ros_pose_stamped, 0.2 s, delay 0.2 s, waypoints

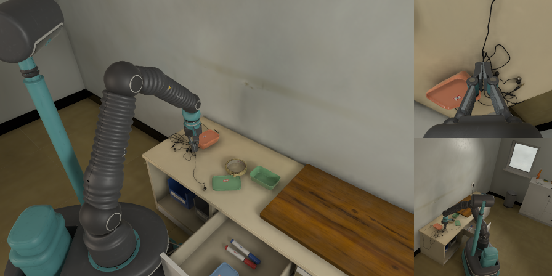R 345 428 442, 0 0 -100, -98 -18 0, 0. Camera 399 -596 1282, 0 79 -61, 100 -4 -4
pose: {position: {x: 0.3451, y: 0.4276, z: 0.4418}, orientation: {x: 0.769, y: -0.639, z: -0.001, w: 0.001}}
gripper: {position: 0.0000}

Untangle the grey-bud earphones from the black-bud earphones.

pose: {position: {x: 0.3472, y: 0.4278, z: 0.4409}, orientation: {x: 0.783, y: -0.621, z: -0.001, w: 0.001}}
